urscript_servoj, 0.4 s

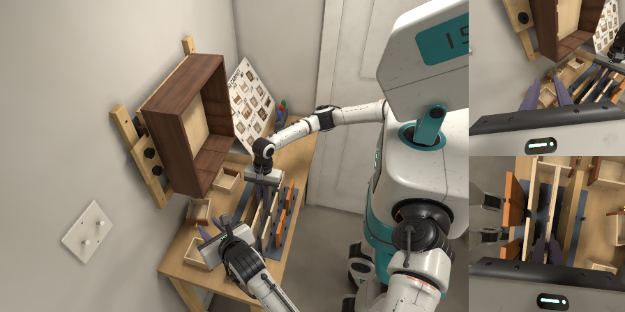R joints 62 14 -68 81 67 -88 -31, 486 4 80, 0 21 -98, 100 3 0, 10. L joints 51 79 -45 115 92 -41 -7, 552 271 307, 68 -51 -53, -60 -80 0, 35. Torso joints 396. Base. Camera 239 642 1040, 33 -63 -70, -93 -36 -11
servoj([1.0819, 0.2446, -1.1921, 1.4210, 1.1674, -1.5429, -0.5458]) # right
rq_move(235) # right
servoj([0.8925, 1.3816, -0.7874, 1.9986, 1.6066, -0.7145, -0.1161]) # left
rq_move(185) # left
set_torso([0.396])
set_base([0.000, 0.000, 0.0000])

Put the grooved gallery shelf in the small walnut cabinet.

servoj([1.1062, 0.2458, -1.1757, 1.4381, 1.1843, -1.5747, -0.5334]) # right
rq_move(255) # right
servoj([0.8920, 1.3816, -0.7876, 1.9983, 1.6069, -0.7138, -0.1170]) # left
set_base([0.000, 0.000, -0.0001])
